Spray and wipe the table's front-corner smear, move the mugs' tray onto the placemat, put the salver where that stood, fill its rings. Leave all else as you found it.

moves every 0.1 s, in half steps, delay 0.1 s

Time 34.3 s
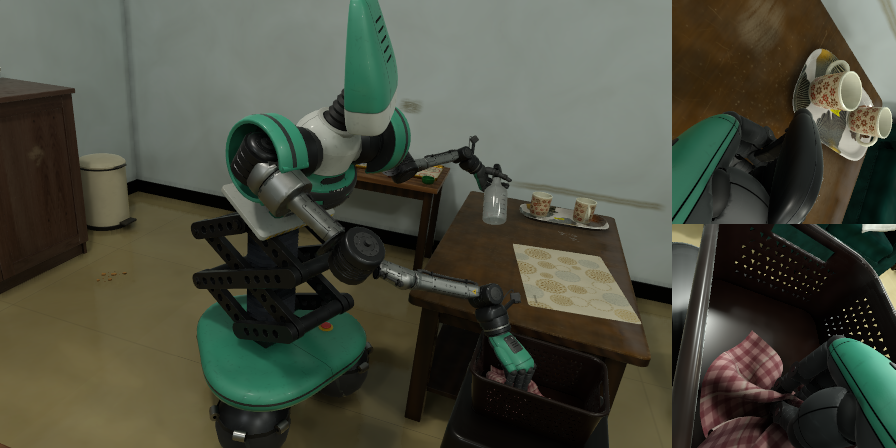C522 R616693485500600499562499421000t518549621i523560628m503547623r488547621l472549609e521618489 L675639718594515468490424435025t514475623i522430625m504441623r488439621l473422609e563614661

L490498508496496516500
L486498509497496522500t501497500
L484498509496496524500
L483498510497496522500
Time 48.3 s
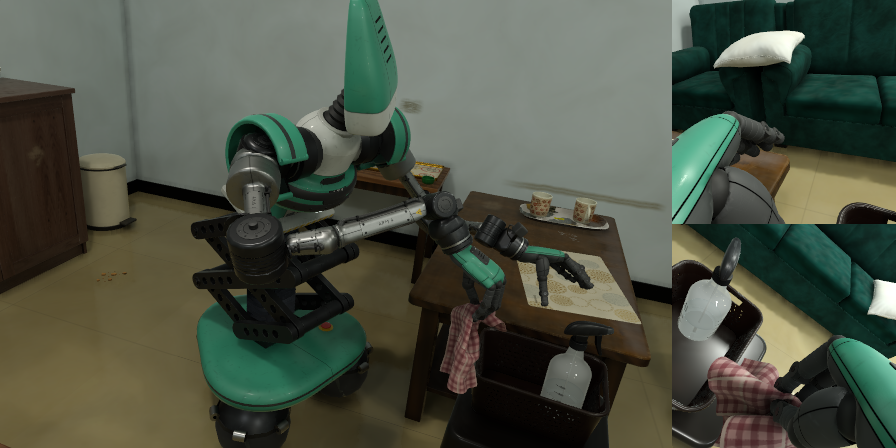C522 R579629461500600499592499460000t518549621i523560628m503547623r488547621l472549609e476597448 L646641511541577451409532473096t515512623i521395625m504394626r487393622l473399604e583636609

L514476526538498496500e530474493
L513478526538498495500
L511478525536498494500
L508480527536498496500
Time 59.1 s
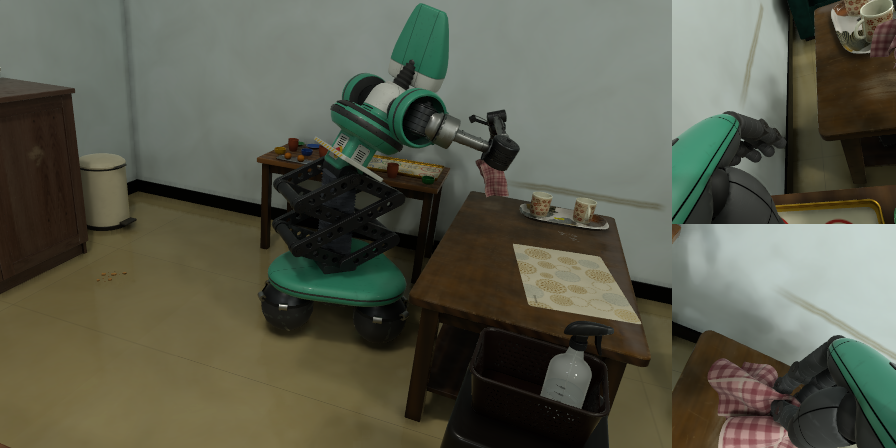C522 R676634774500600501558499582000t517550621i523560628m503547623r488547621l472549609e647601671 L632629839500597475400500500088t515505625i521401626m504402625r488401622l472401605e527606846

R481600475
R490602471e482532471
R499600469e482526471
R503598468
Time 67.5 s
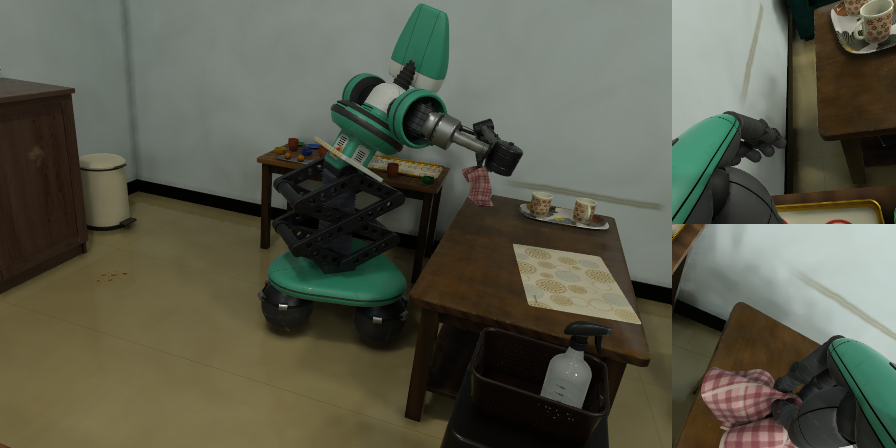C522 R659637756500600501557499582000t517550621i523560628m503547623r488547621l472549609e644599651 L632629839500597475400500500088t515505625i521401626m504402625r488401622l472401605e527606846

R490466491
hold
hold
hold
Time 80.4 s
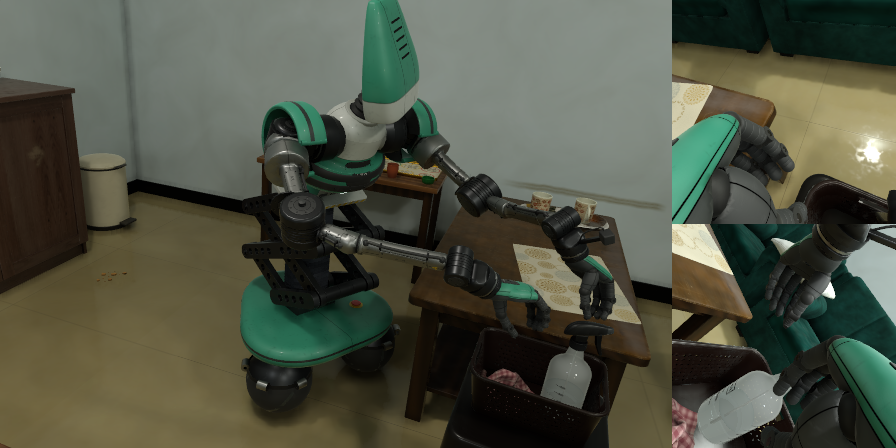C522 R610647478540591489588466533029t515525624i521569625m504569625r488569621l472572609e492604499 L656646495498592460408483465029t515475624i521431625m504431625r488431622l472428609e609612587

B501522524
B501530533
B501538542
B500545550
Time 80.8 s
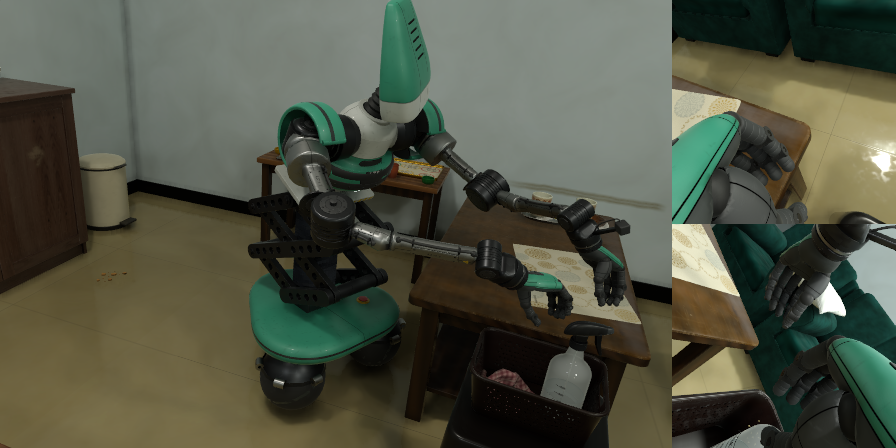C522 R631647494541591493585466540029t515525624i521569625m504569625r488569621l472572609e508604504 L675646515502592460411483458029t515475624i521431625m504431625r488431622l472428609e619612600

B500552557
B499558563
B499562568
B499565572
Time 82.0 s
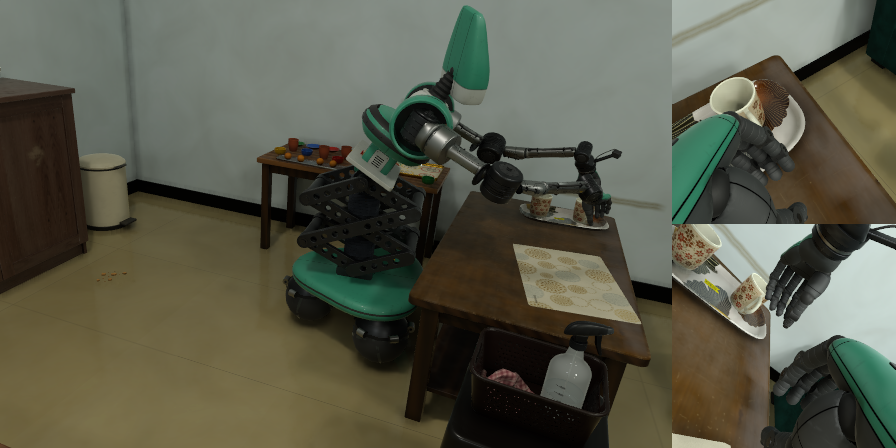C522 R733648663537591517545466583029t515525624i521569625m504569625r488569621l472572609e626604597 L756647706525591468453483414029t515475624i521431625m504431625r488431622l472428609e661612740

B501545550
B501538542
B500530533
B500521524
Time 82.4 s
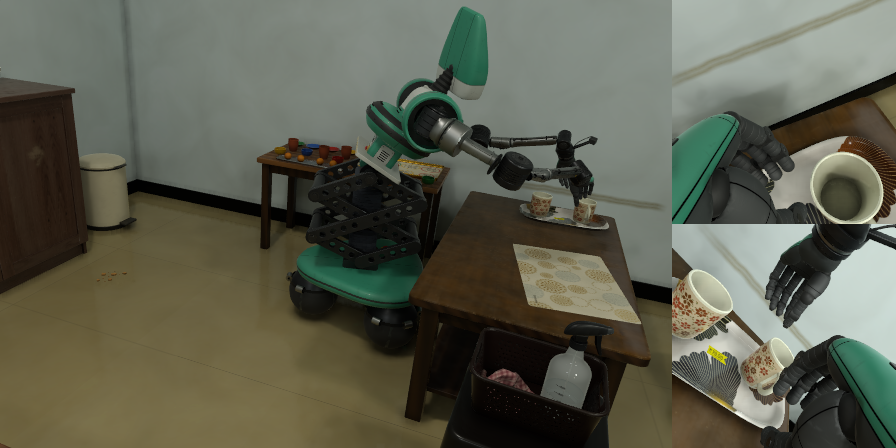C522 R740647709534591522533466588029t515525624i521569625m504569625r488569621l472572609e645604630 L757647754529591472466482408029t515475624i521431625m504431625r488431622l472428609e657612777

B500512514
hold
hold
hold
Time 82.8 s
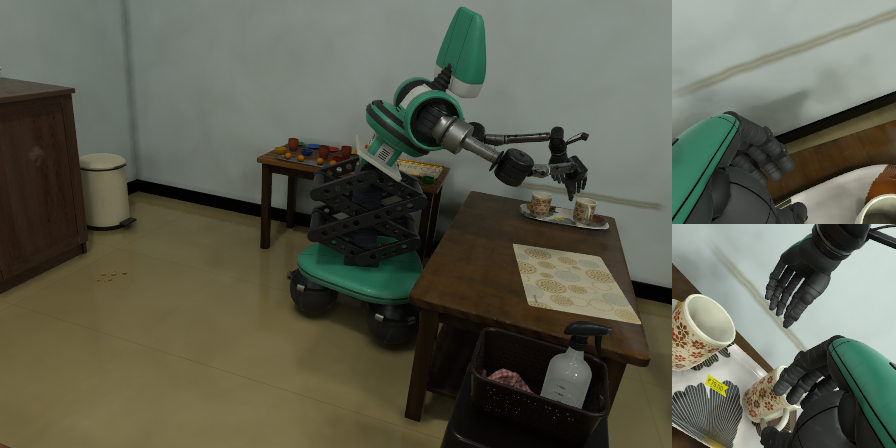C522 R741647720533591523530466589029t515525624i521569625m504569625r488569621l472572609e650604641 L756646766530591473469483407029t515475624i521431625m504431625r488431622l472428609e655612788

R500498502
hold
hold
hold
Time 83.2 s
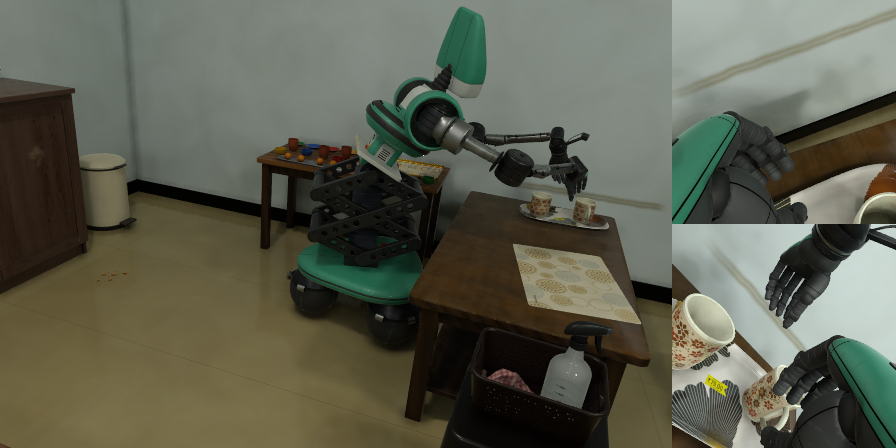C522 R741647719533591524530466589029t515525624i521569625m504569625r488569621l472572609e650604641 L756646766530591473469483407029t515475624i521431625m504431625r488431622l472428609e655612788

hold
Re497512503
Re491528510
Re490538516
Re489540520
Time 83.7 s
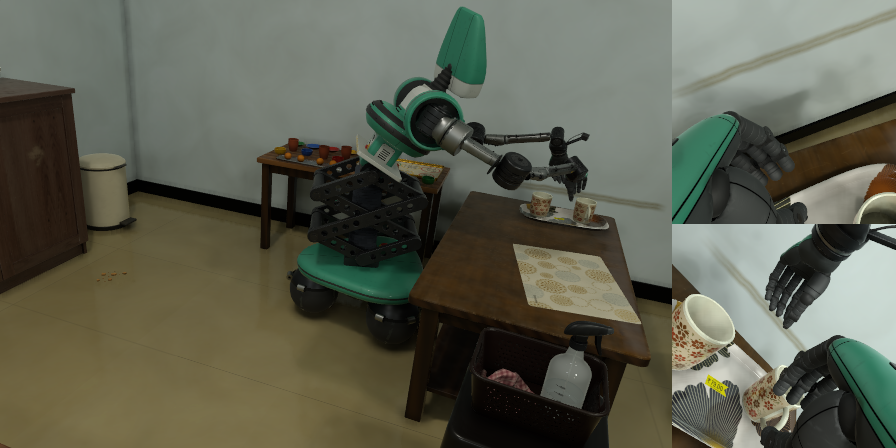C522 R741647719533591524530466589029t515525624i521569625m504569625r488569621l472572609e649607642 L756646766530591473469483407029t515475624i521431625m504431625r488431622l472428609e655612788

Re488540524
R500498500e488538526
Re489536530
Re488536532
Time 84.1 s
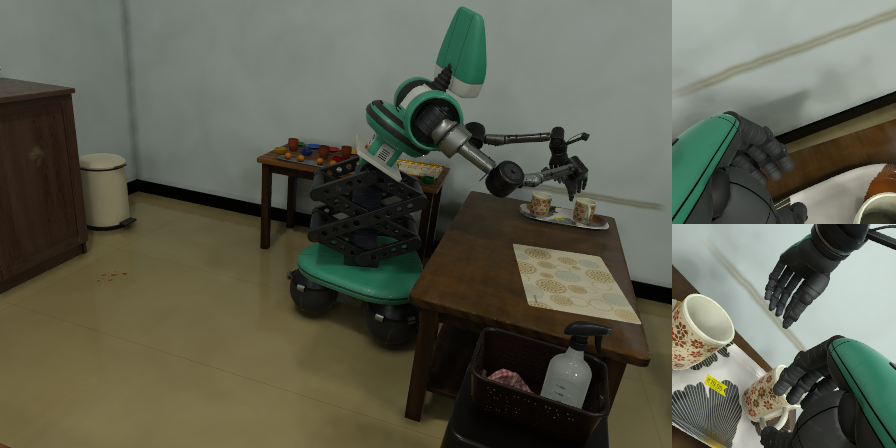C522 R741647719533591524530466589029t515525624i521569625m504569625r488569621l472572609e646616647 L756646766530591473469483407029t515475624i521431625m504431625r488431622l472428609e655612788

Re492528527
hold
R500498500
hold
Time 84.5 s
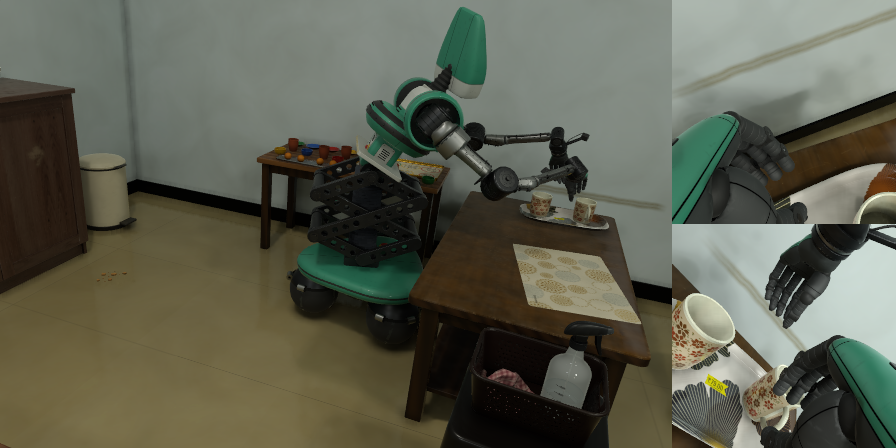C522 R741647720533591524530466589029t515525624i521569625m504569625r488569621l472572609e645621652 L756646765530591473469483407029t515475624i521431625m504431625r488431622l472428609e655612788

hold
R500502502 L500504502
R502518511 L501520506
R506540520500498500500 L501540515500498500500
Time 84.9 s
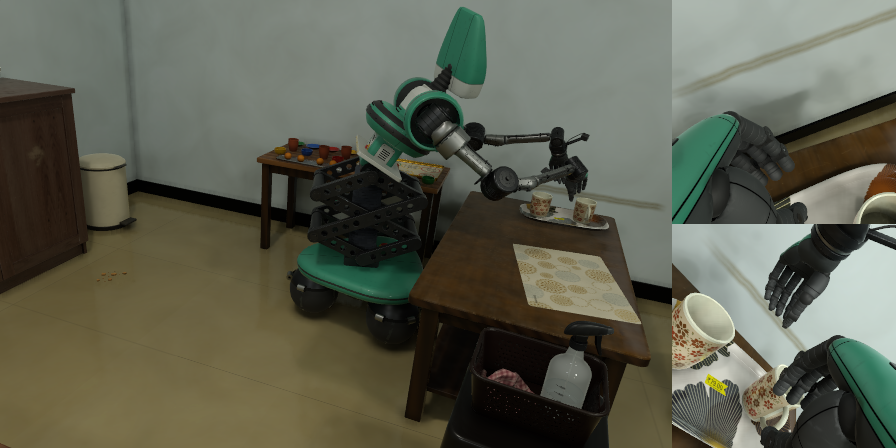C522 R741648720533591524530466589029t515525624i521569625m504569625r488569621l472572609e645621652 L756647766530591473469483407029t515475624i521431625m504431625r488431622l472428609e655612788

R507564524 L502564517
R507580524500498498500 L504582517
R505590515 L502590511
R501588504 L499588504
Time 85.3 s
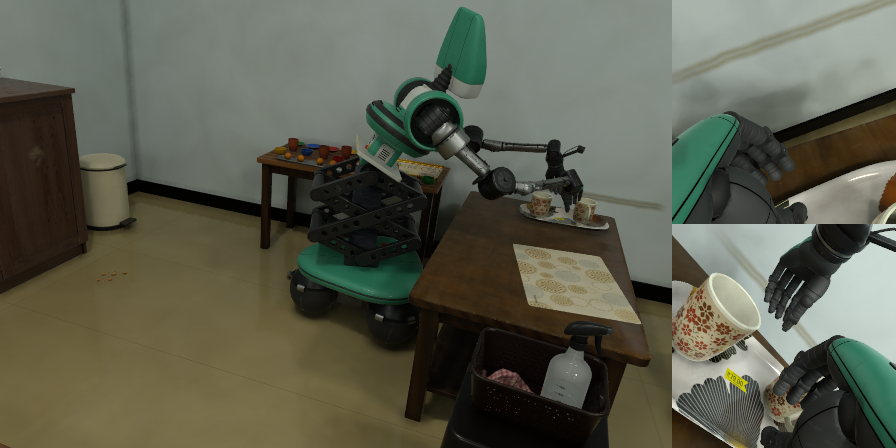C522 R742663725533591524528466590029t515525624i521569625m504569625r488569621l472572609e645623659 L757662769530592473470483406029t515475624i521431625m504431625r488431622l472428609e653615787

R500570500 L498570500500498498500
R500548500 L498546500
R498530500 L500528500
R498520500 L500520502500500500500
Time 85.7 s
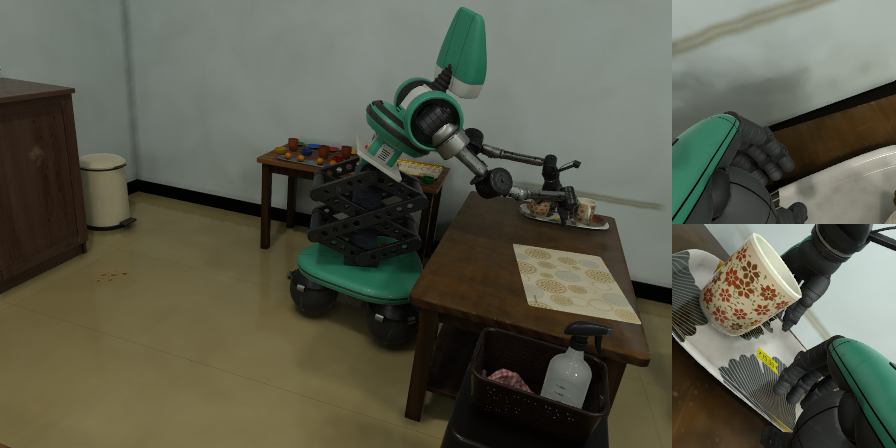C522 R742677725533591524528466590029t515525624i521569625m504569625r488569621l472572609e645625665 L756676769531591474470483406029t515475624i521431625m504431625r488431622l472428609e652617784

R500510500 L500508500
Rt500499500
R500508500
Rt501497501 L499506498r499498501
Rt501499501i500497500m500498500r500498500l500497500 Lt500498500i500501500m500502500r499501501l500503500
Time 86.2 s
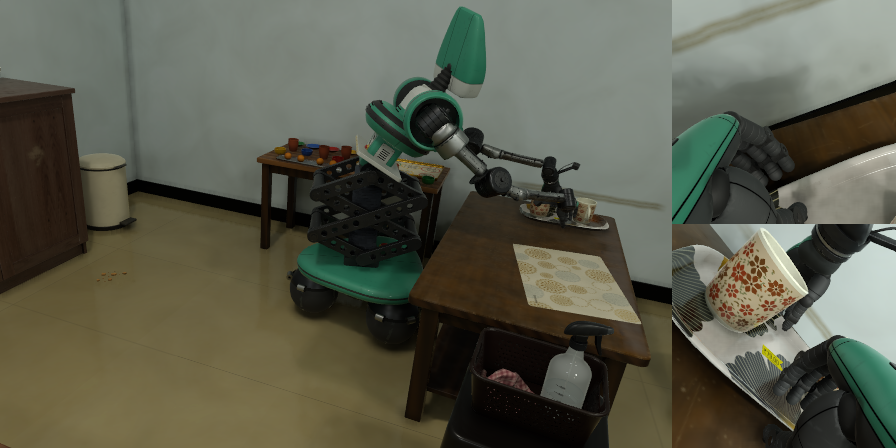C522 R742678725533591524528466590027t514527624i521569625m504569625r488569621l472572609e645625667 L757677769531591474470483406029t515475624i521431625m504431625r488432621l472428609e653617782

R501502504t501501500i500498500m500499500 L497502495i501500500m500501500
R503498507t502510498i500494499m500497499r500495500l500495500 L498500491t501489498i500505499m500503499r499504500l500505500
R504498511t503522493i500489497m500494498 L498500489t502477493i500511497m500506498
R504498511t503523492i499487496m500493498r500495500l500495500 L496500489t502475491i499513497m500507498r500504500l500503500
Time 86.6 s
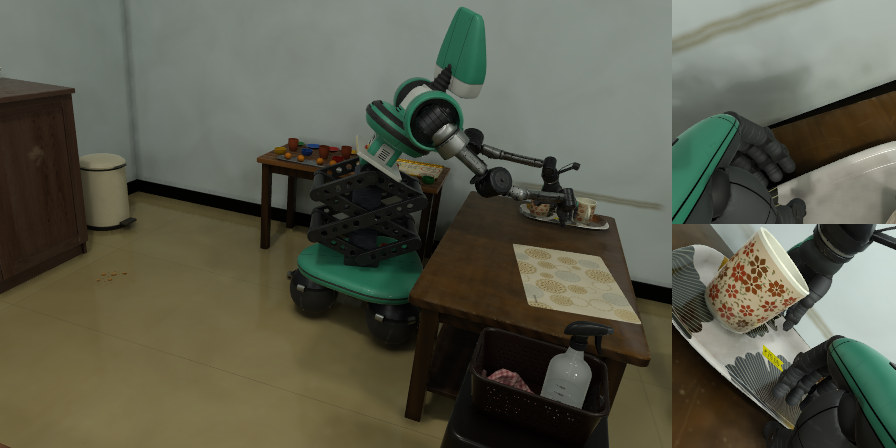C522 R742679726533591524528466590018t515532623i521564625m504566624r488566621l472568609e645625667 L756677769531591474470483406020t516469623i521434624m504434625r487434621l472433609e653617782

R502496511t503527488i499486495m501492498 L494498488t503475489i499515496m500508498r500503500l500503500
R503492515t502523490i500492497m501495499 L495498485t501487494i499514496
R504492517t503527486i500491496m500496498 L494500482t501489494i499518493m500509496
R504492517t503528486i500492497 L494500480i500519493r501505498l501503499
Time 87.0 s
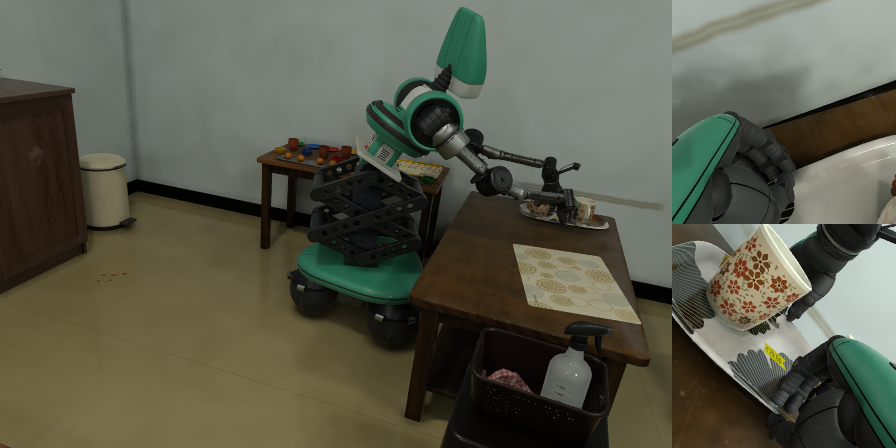C522 R743679726533591524529466590004t516537622i521555622m505558622r488562621l472564609e645624668 L756677768531591475471484406000t518448616i521435625m504435625r487437621l472435610e652618782

Rt504532484i499490497m500495499r500496500l501496500 Lt501488494i500523492m501514495l501504499
R499492514t504531484i499489496 L498500483
Lt501487493i498522492m501512496r500504499l501502500
Rm500499500l500499500
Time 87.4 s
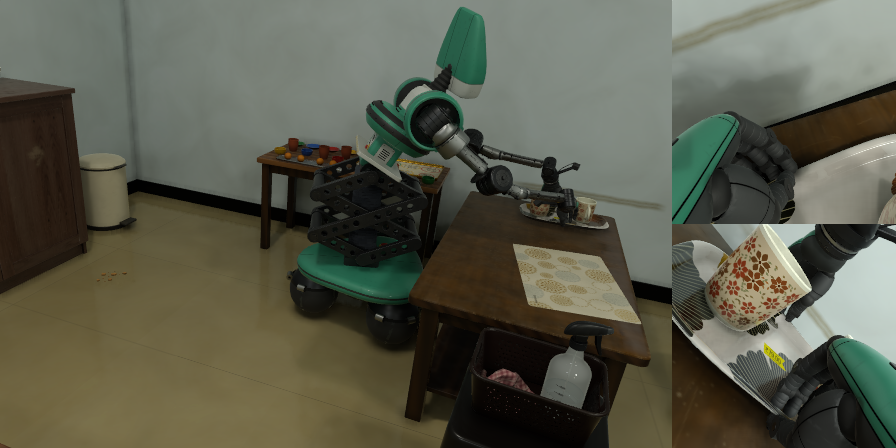C522 R743679727533591524529466590001t516537622i519553622m504554621r488559621l473560609e646624669 L756677768532591475471484406000t518448617i523435625m504436625r488438621l472436609e652618783

Lt501486492i498521492l500503500
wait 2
R499486512 L496494483
R499478512 L496486483m500512495l501504499
R501466513 L498472483r501505499
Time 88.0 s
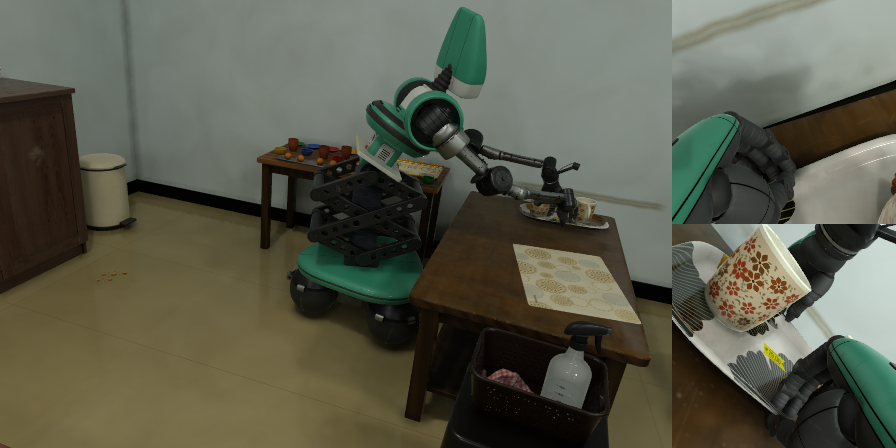C522 R743679727533591524529466590002t515537622i519553622m504554622r488558621l473560609e646624669 L756677768531591475471484406000t518448617i521435625m504436625r487438621l472436610e652618783

R501456515 L498460483
R499450514 L498454483e504490509
R499452514 L498458481t501491495i499522492m501514495r500504499
R499468514 L498470481t501491495i499522492
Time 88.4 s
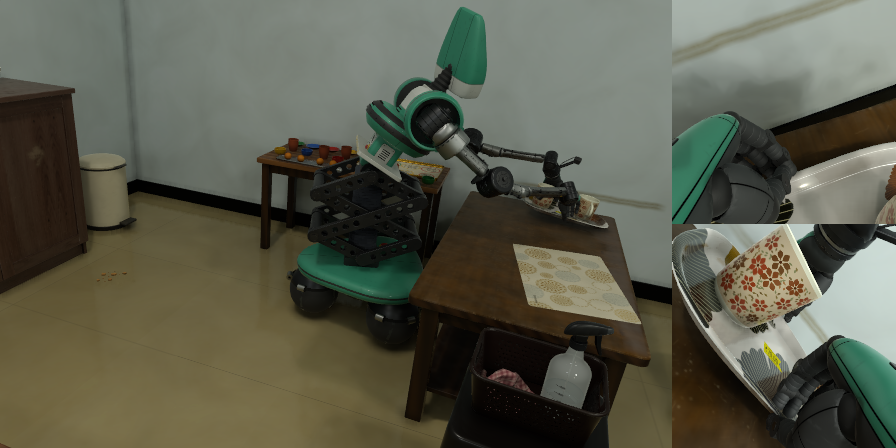C522 R743672726533591524529466590001t516537622i519553622m504553621r488558621l473560609e645624666 L756670768531592475471484406000t518443614i521437624m503436626r488440621l473439609e652618785

R499484514 Lt501490494r500505498
Lt502489493i498522492m501516494l500501500
Lt502488493
hold
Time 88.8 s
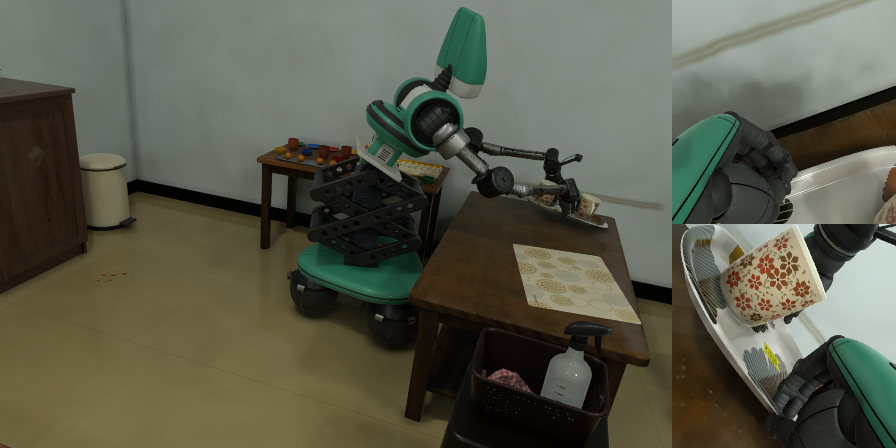C522 R743670727533591524529466590001t516537622i519553622m504553621r488558621l473560609e645624665 L756668768531592475471484406000t517443615i521439625m503436627r487440621l472439609e652617786

Lt501492496i500520493m502515494r500504499
Lt500499499i500515495m502513495r500503499
Lt499506502i500510497m502511496r500502499
Lt498514505i499505499m501509497r501501500
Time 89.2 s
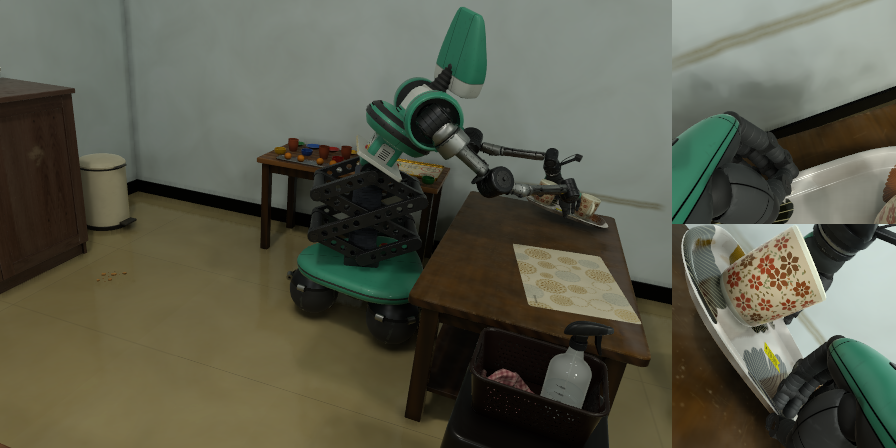C522 R743670727533591524529466590001t516537622i519553622m504553621r488558621l473560609e645624665 L756668768531592475471484406000t517445616i522439626m503436627r487440622l472439609e652617786

Lt498516506i500503500m501508498l501500500
Lt499508504i499506499m501509497
Lt502488495i499514495m501514494r500505498l500502500
Lt504471485i498522491m501519492r500507497
